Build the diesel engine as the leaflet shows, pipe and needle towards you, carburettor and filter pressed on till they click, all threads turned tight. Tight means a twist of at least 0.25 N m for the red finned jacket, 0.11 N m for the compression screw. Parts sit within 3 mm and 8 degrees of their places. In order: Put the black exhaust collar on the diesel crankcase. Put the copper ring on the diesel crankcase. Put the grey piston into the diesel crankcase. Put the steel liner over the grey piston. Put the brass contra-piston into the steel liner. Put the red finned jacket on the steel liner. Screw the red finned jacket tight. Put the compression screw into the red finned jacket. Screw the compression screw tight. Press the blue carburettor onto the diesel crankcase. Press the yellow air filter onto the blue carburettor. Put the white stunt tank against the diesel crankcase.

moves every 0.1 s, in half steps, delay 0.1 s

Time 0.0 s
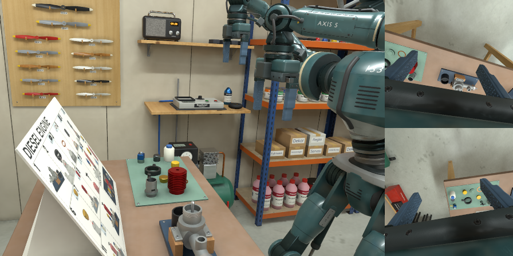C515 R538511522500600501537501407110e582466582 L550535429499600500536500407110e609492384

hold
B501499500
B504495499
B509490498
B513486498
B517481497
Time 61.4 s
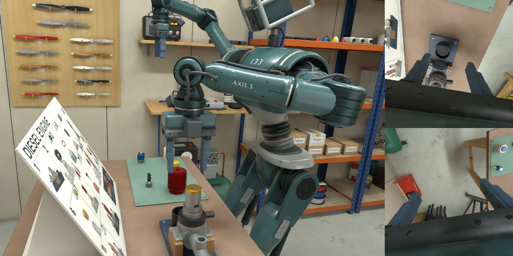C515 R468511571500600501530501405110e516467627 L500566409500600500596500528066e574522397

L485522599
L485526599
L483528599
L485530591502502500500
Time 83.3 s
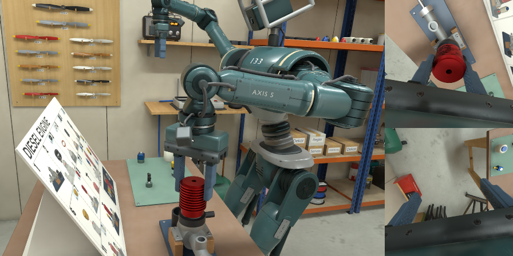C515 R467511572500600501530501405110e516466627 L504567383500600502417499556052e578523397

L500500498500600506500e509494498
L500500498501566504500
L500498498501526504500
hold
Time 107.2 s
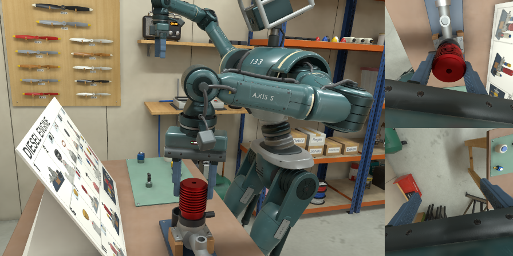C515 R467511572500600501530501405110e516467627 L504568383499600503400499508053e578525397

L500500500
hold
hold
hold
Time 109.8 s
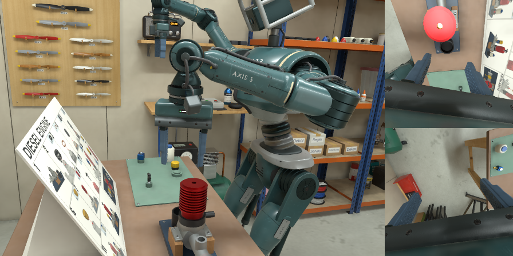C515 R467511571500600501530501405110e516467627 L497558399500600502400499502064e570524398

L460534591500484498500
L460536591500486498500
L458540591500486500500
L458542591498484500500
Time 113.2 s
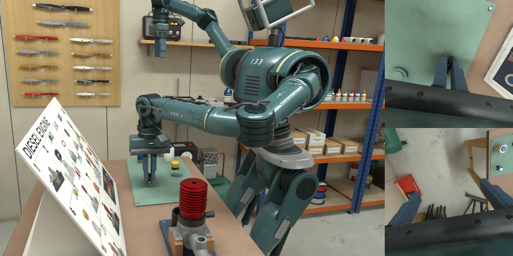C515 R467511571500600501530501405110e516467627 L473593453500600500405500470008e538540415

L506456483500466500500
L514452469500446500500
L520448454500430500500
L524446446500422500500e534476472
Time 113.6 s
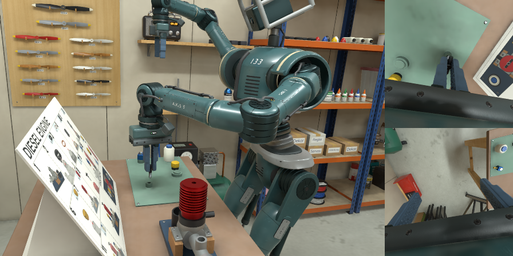C515 R467511571500600501530501405110e516467627 L475584449500600500414500449008e540537413

L525448442500418498500e536476472
L526452440499418498500e537480474
L526456439498420500500e537480476
L526456437498420500500
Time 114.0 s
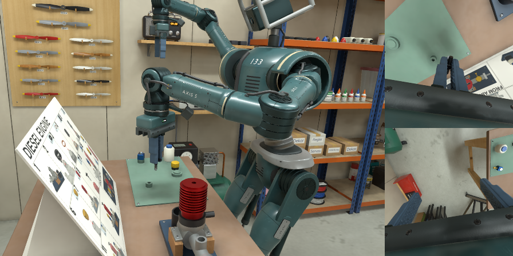C515 R468511571500600501530501405110e516467627 L480573437500600500458500409008e548532407

L529460435500420500500
L529460435500418500500
L529462435500418500500
L527464433498420500500
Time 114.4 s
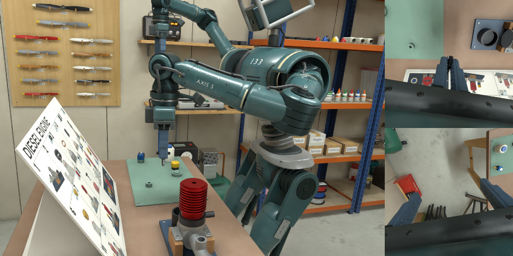C515 R468511571500600501530501405110e516467627 L487563423500600500517500402008e556529402

L528468431498420500500
L530470431500420500500
L530470431500420500500e532480489
L530474429498420500500
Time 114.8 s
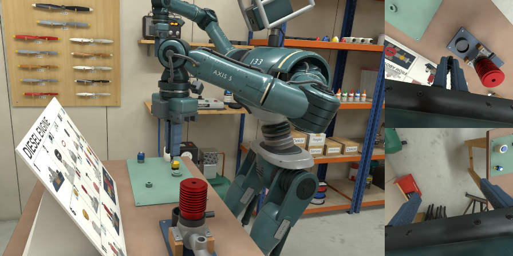C515 R467511571500600501530501405110e516467627 L493556408500600500571500429008e564526400

L531478427498420500500
L530482431500424500500
L528488439500432500500
L524496448498442500500
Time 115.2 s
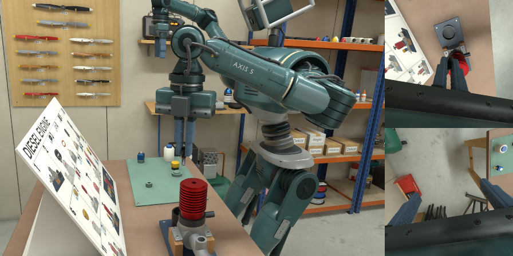C515 R468511571500600501530501405110e516467627 L500551393500600500598500481008e570523398

L519504457498452500500
L512512470500466500500
L506518483500480500500
L503516495498490500500
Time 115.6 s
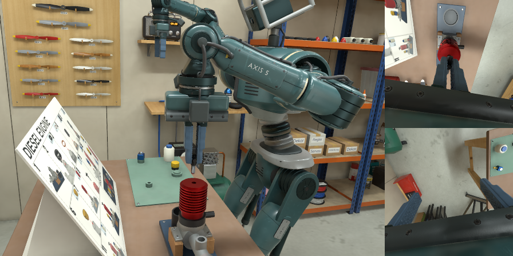C515 R468511571500600501530501405110e516467627 L504552384500600500598500517008e573523398

hold
hold
hold
L500502500
L500504500
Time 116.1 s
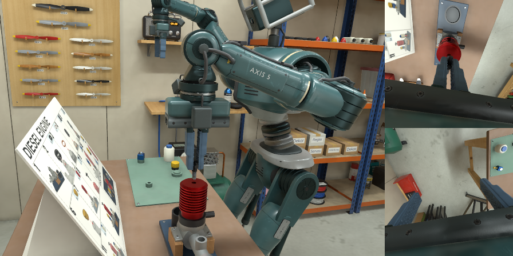C515 R467511571500600501530501405110e516467627 L504554383500600500598500522008e574524397

L500506500
L500506500
L500508500
L500510500
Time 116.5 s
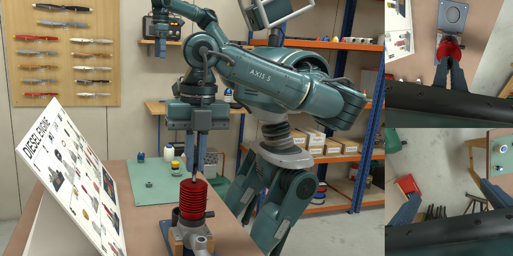C515 R468511571500600501530501405110e516467627 L504555383500600500598500522008e574524397

L500510500
L500510500
L500510500
L500500500
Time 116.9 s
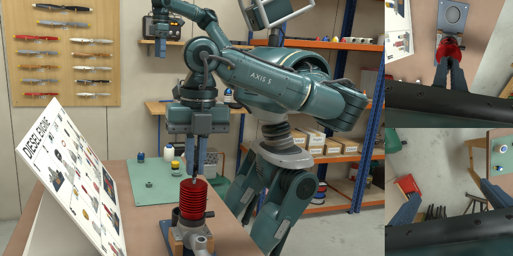C515 R468511572500600501530501405110e516466627 L505556383500600499598500522008e575524397

hold
hold
hold
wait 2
L500500500500508500500
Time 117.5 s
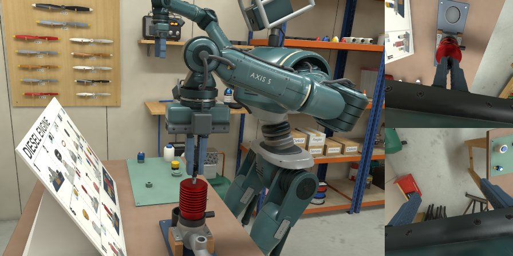C515 R468511571500600501530501405110e516467627 L505556383500600500598500522008e575524397

L500502502502546500500
L500502502502588500500
L500502502500608498500
L500502500500612498500
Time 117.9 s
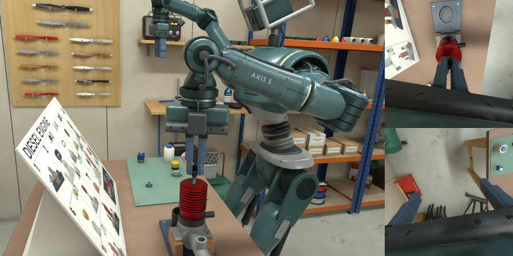C515 R468511571500600501530501405110e516466627 L505556383500600500599500488008e575524397

L498502501502612499500
L498502501502612499500
L498504501502612499500e500494500
L498504501500612500500
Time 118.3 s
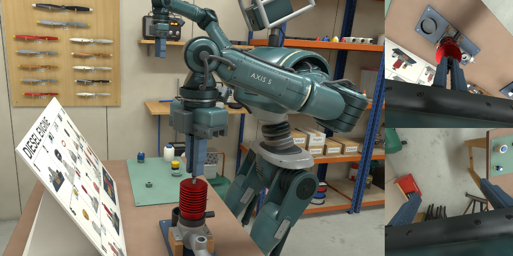C515 R468511571500600501530501405110e516467627 L505556383500600500558500419008e575525397

L498504501500612500500
L498504501502612499500
L498504501502612499500
L498504501500612500500
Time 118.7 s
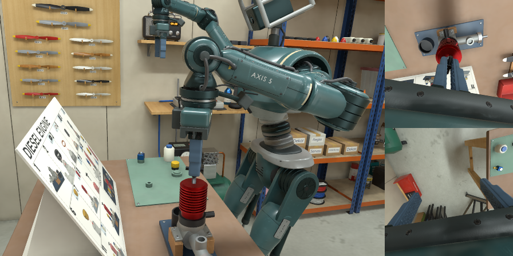C515 R468511571500600501530501405110e516466627 L505556383500600500479500402008e575524397

L498504501500612500500
L498504501502612499500e504492499
L500504502502612499500
L500504502502610500500
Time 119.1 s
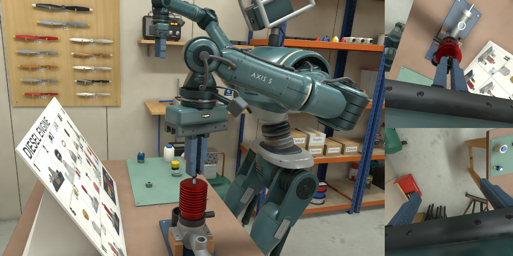C515 R468511571500600501530501405110e516467627 L505557383500600500413500450008e575523397

L499504504502612500500
L499504504502612499500
L499504504502612499500
L500504502502612499500
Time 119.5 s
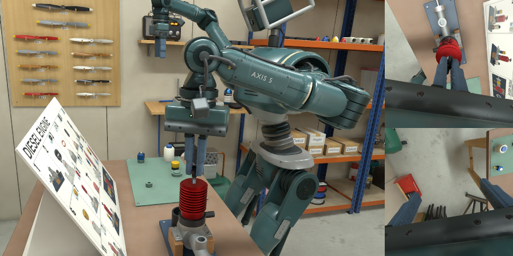C515 R468511571500600501530501405110e516467627 L505557383500600500405500530008e575523397

L500504502502608499500
L500504502502598499500
L500504502500560500500
L500504502500522500500
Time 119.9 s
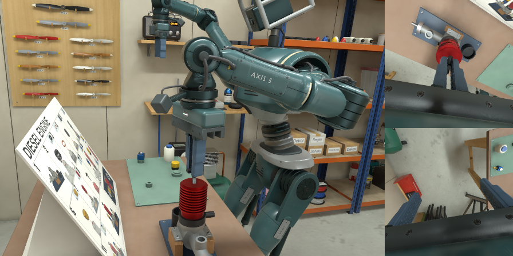C515 R468511571500600501530501405110e516467627 L504557383500600500455500589008e575523397

hold
hold
L500500500500500500500
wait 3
L500500500500500500535
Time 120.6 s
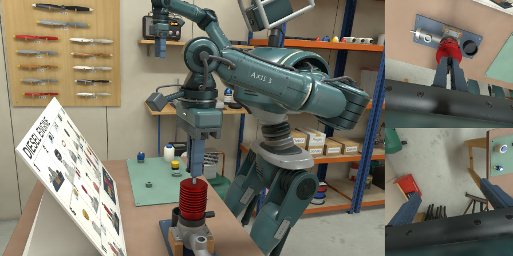C515 R468511571500600501530501405110e516467627 L504557383500600500464500593008e575523397

hold
hold
hold
hold
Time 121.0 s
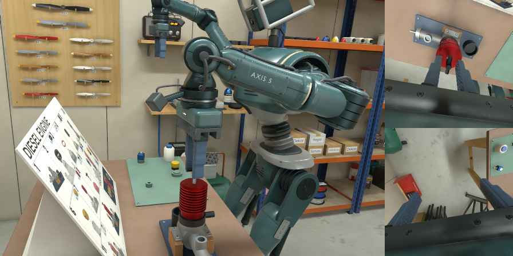C515 R468511571500600501530501405110e516467627 L504557383500600500464500593032e575523397

hold
L500500500500496500500
L500502500500462500500
L500504502500418500500
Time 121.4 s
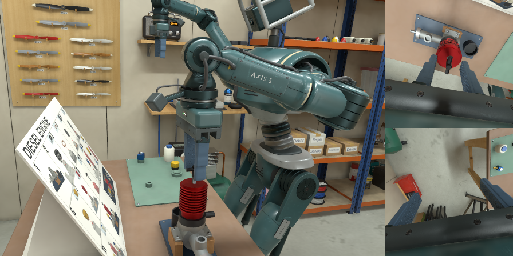C515 R468511571500600501530501405110e516467627 L504557383500600500463500593043e575523397

L500504502500394500500
L500502502500390500500
L500500500500390500500
L500500500500390500500
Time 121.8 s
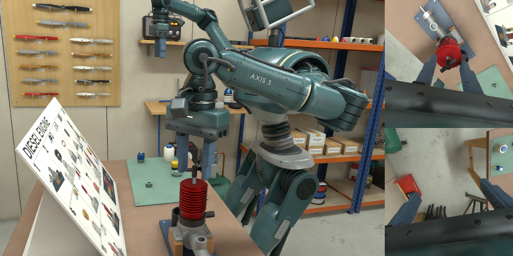C515 R468511571500600501530501405110e516467627 L504557383500600500412500547043e575524397

L500500500500388500500e500498500
L500500500500388500500
L500500500500390500500
L500500500498390500500
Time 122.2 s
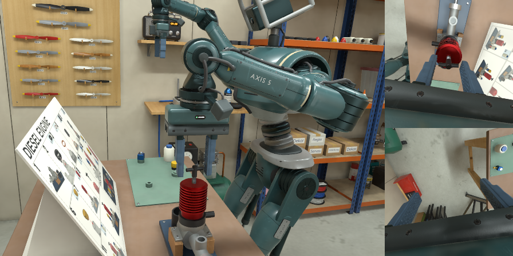C515 R467511571500600501530501405110e516466627 L504557383500600500406500466043e575524397

L500500500498390500500
L500500500500390500500e502494499
L500500500500390500500
L500498498500388500500
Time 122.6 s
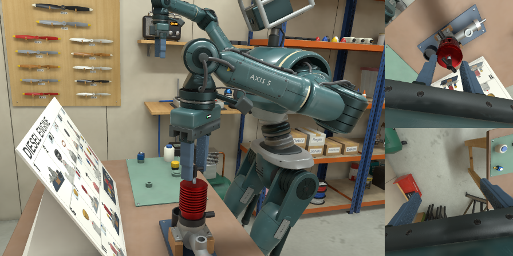C515 R467511571500600501530501405110e516467627 L504557383500600500460500408043e575525397

L500500500500388500500
L500502500500390500500
L500500500500390500500
L500500500500390500500
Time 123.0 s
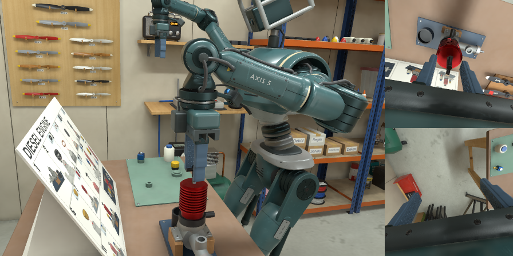C515 R468511571500600501530501405110e516467627 L504557383500600500541500409043e575525397

L500500500498390500500
L500500500498388500500
L500500502500388500500e500498500
L500500500500390500500
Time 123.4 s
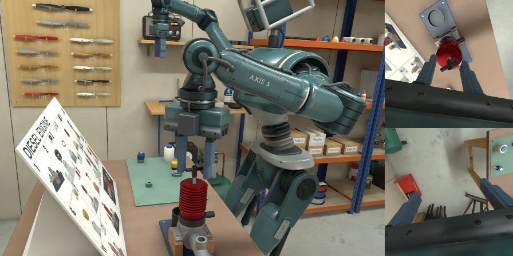C515 R468511571500600501530501405110e516467627 L504557383500600500595500469043e574526397

L500500500500390502500
L500502500498390500500
L500500500498390500500
L500500500500388500500
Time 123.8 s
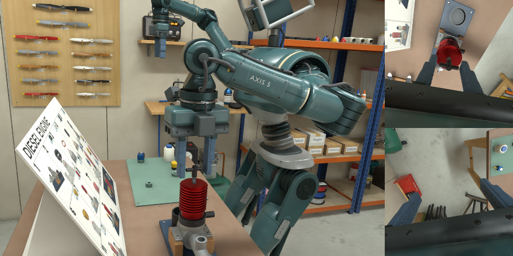C515 R468511571500600501530501405110e516467627 L504557383500600500587500549043e574526398

L500500500500388502500e504498499
L500500500500392500500
L500498500500426500500
L500500500
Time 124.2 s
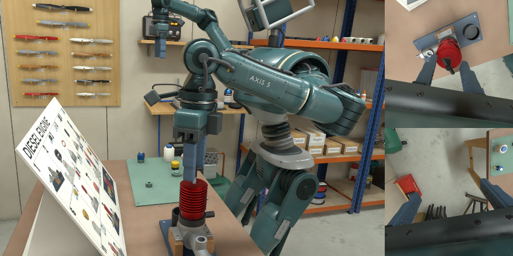C515 R468511571500600501530501405110e516467627 L504557383500600500524500597043e574526398

hold
L500500500500500500500
L500500500
L500500500500500500465
hold
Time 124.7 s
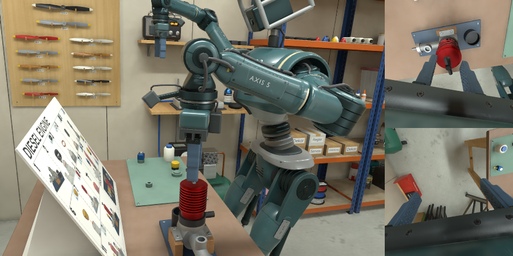C515 R468511571500600501530501405110e516467627 L504557383500600500511500599043e574527398

hold
hold
hold
hold
